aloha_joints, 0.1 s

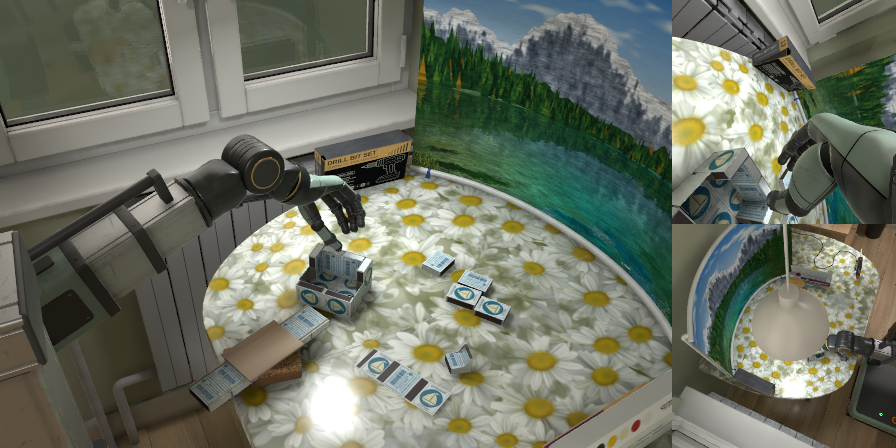R joints 77 104 58 58 -4 -57 -41, 166 -634 852, -38 -36 -85, 69 -73 0, 34, tips 15 22 124, 21 72 126, 4 72 126, -12 72 122. Torso joints 398. Camera -581 -272 1492, 73 -34 -60, -43 -90 -1
[1.351, 1.816, 0.058, 0.058, -0.063, -0.998, -0.715, 0.36, 0.015, 0.022, 0.124, 0.021, 0.072, 0.126, 0.004, 0.072, 0.126, -0.012, 0.072, 0.122, 0.398]

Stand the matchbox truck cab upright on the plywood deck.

[1.348, 1.800, 0.057, 0.057, -0.070, -0.976, -0.711, 0.35, 0.016, 0.022, 0.124, 0.021, 0.072, 0.125, 0.004, 0.071, 0.126, -0.012, 0.072, 0.122, 0.398]
